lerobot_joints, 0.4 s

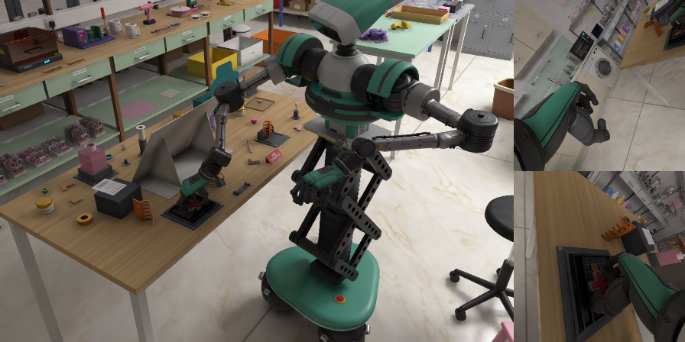R joints 64 31 -82 79 30 -79 81, 574 -181 14, -9 -11 -99, 89 -46 -3, 16, tips 17 25 106, 18 67 108, 6 45 63, -10 43 56, -22 42 51. L joints 69 85 -70 122 61 -38 18, 507 280 230, 33 4 -94, -84 47 -28, 18, tips 17 -24 106, 17 -70 108, 6 -44 74, -10 -40 66, -21 -39 60. Torso joints 312. Base. Camera 1312 953 1004, -57 -62 -53, -74 68 0
{"right_j1.pos": 64.3, "right_j2.pos": 31.1, "right_j3.pos": -81.6, "right_j4.pos": 79.2, "right_j5.pos": 30.3, "right_j6.pos": -79.0, "right_j7.pos": 80.6, "right_grip.pos": 16, "right_thumb_x.pos": 16.5, "right_thumb_y.pos": 25.0, "right_thumb_z.pos": 105.7, "right_index_x.pos": 17.7, "right_index_y.pos": 66.8, "right_index_z.pos": 107.9, "right_middle_x.pos": 6.1, "right_middle_y.pos": 44.7, "right_middle_z.pos": 63.3, "right_ring_x.pos": -10.1, "right_ring_y.pos": 42.7, "right_ring_z.pos": 56.2, "right_little_x.pos": -22.2, "right_little_y.pos": 41.6, "right_little_z.pos": 51.2, "left_j1.pos": 69.3, "left_j2.pos": 84.7, "left_j3.pos": -69.7, "left_j4.pos": 121.9, "left_j5.pos": 61.3, "left_j6.pos": -37.7, "left_j7.pos": 17.7, "left_grip.pos": 19, "left_thumb_x.pos": 16.8, "left_thumb_y.pos": -23.8, "left_thumb_z.pos": 106.3, "left_index_x.pos": 16.8, "left_index_y.pos": -70.1, "left_index_z.pos": 107.8, "left_middle_x.pos": 6.0, "left_middle_y.pos": -43.7, "left_middle_z.pos": 74.3, "left_ring_x.pos": -9.7, "left_ring_y.pos": -40.3, "left_ring_z.pos": 66.4, "left_little_x.pos": -21.5, "left_little_y.pos": -39.1, "left_little_z.pos": 59.8, "t1.pos": 312.0, "forward.pos": 0.0, "left.pos": 0.0, "turn_left.pos": 0.0}

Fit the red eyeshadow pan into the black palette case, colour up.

{"right_j1.pos": 63.9, "right_j2.pos": 30.6, "right_j3.pos": -81.8, "right_j4.pos": 78.3, "right_j5.pos": 29.7, "right_j6.pos": -78.4, "right_j7.pos": 80.9, "right_grip.pos": 14, "right_thumb_x.pos": 16.4, "right_thumb_y.pos": 25.8, "right_thumb_z.pos": 104.5, "right_index_x.pos": 18.2, "right_index_y.pos": 63.9, "right_index_z.pos": 106.8, "right_middle_x.pos": 6.1, "right_middle_y.pos": 44.7, "right_middle_z.pos": 64.9, "right_ring_x.pos": -10.0, "right_ring_y.pos": 42.6, "right_ring_z.pos": 58.0, "right_little_x.pos": -21.9, "right_little_y.pos": 41.7, "right_little_z.pos": 51.3, "left_j1.pos": 69.3, "left_j2.pos": 84.6, "left_j3.pos": -69.7, "left_j4.pos": 121.8, "left_j5.pos": 61.3, "left_j6.pos": -37.8, "left_j7.pos": 17.7, "left_grip.pos": 19, "left_thumb_x.pos": 17.4, "left_thumb_y.pos": -24.0, "left_thumb_z.pos": 106.3, "left_index_x.pos": 16.4, "left_index_y.pos": -70.1, "left_index_z.pos": 107.8, "left_middle_x.pos": 6.0, "left_middle_y.pos": -43.8, "left_middle_z.pos": 74.3, "left_ring_x.pos": -9.7, "left_ring_y.pos": -40.3, "left_ring_z.pos": 66.5, "left_little_x.pos": -20.4, "left_little_y.pos": -39.2, "left_little_z.pos": 59.8, "t1.pos": 312.0, "forward.pos": 0.0, "left.pos": 0.0, "turn_left.pos": 0.0}
